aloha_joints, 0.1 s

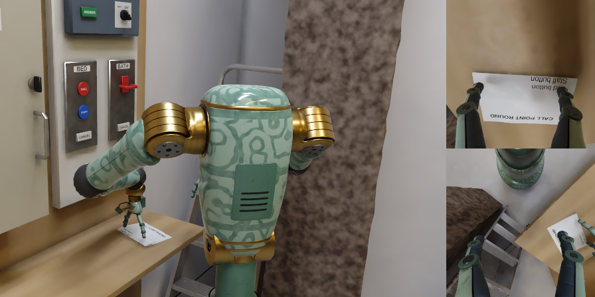R joints 58 23 -70 113 62 -106 -10, 316 -14 970, 0 0 -100, 0 100 0, 83, tips 0 -50 96, 0 49 97. L joints 44 38 -62 80 56 -79 -114, 404 191 829, 0 -1 -100, 87 49 -1, 83, tips 0 50 96, 0 -49 97. Torso joints 462. Camera -884 333 1445, 92 -29 -26, -29 -96 6
[0.775, 0.666, -1.087, 1.395, 0.969, -1.371, -1.997, 1.00, 0.000, 0.050, 0.096, 0.000, -0.049, 0.097, 1.005, 0.407, -1.222, 1.979, 1.078, -1.847, -0.168, 1.00, 0.000, -0.050, 0.096, 0.000, 0.049, 0.097, 0.462]

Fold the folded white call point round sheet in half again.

[0.787, 0.636, -1.090, 1.331, 0.968, -1.355, -2.027, 1.00, 0.000, 0.049, 0.097, 0.000, -0.049, 0.097, 1.005, 0.407, -1.222, 1.980, 1.077, -1.847, -0.167, 1.00, 0.000, -0.049, 0.096, 0.000, 0.049, 0.097, 0.462]
